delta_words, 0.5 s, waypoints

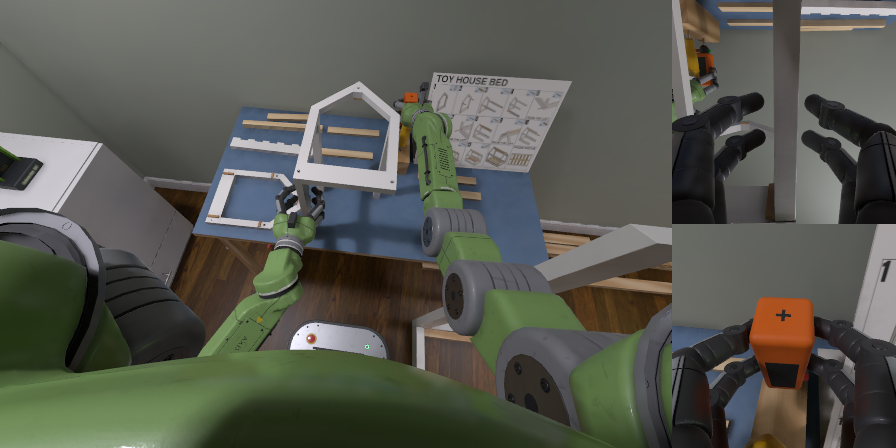R 240 626 733, -2 47 88, 100 0 1, 35, tips 18 -24 145, 18 26 146, -18 25 146, -18 -26 145. L -80 571 357, 11 26 96, -99 -2 12, 34, tips 18 25 146, 18 -25 147, -18 -25 146, -18 25 146. Base. Camera 813, 0 90 44, 100 0 0

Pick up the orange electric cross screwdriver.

R up 69 near 1 tipright 1 close 15t501538478i500446463m500449464r500553465 L near 1 tipaway 0 open 1t500500500i500499499m500500500r500500500 B500500500
